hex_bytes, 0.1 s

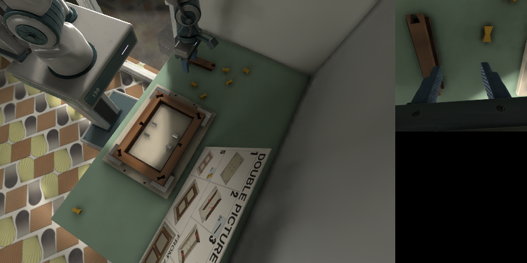R -32 619 487, 0 100 -1, -44 -1 -90, 54. Base. Camera 1522, -1 94 33, 100 1 0

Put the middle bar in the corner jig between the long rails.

7E773881380A8047F081A800800800
